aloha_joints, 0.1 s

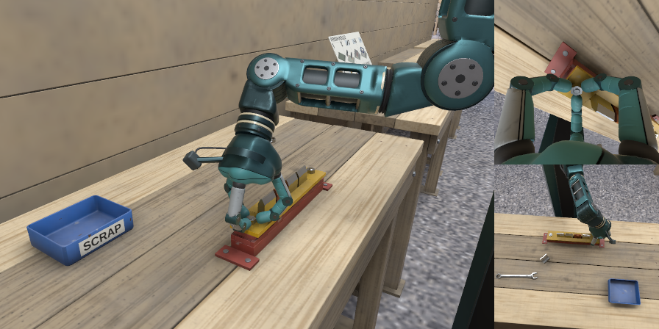R joints 7 -4 96 39 -86 99, 372 31 47, -1 0 -100, -30 -96 1, 18, tips 0 -17 135, 15 9 135, -15 9 135. Torso joints 811. Base. Camera 301 563 389, 13 -91 -40, -99 -15 1
[0.131, -0.067, 1.679, 0.683, -1.500, 1.731, 0.12, 0.000, -0.017, 0.135, 0.015, 0.009, 0.135, -0.015, 0.009, 0.135, 0.811, 0.000, 0.000, 0.000]

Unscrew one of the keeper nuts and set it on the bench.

[0.077, -0.158, 1.768, 0.559, -1.181, 2.161, 0.09, 0.000, -0.014, 0.135, 0.012, 0.007, 0.134, -0.012, 0.007, 0.134, 0.811, 0.000, 0.000, 0.000]
